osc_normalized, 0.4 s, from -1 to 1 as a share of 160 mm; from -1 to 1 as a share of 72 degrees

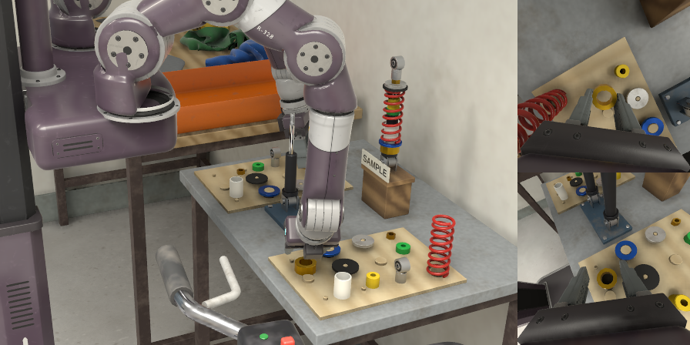R 374 -180 55, 24 67 -70, 94 -34 0, 56. L 565 195 45, 16 -14 -98, -64 -77 0, 40. Base. Camera -260 -1369 840, 37 82 -43, 91 -40 1

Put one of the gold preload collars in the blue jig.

[0.000, 0.000, 0.000, 0.000, 0.000, 0.000, -0.19, 0.002, 0.001, -0.136, 0.003, 0.000, 0.034, 0.36, 0.000, 0.000, 0.000]
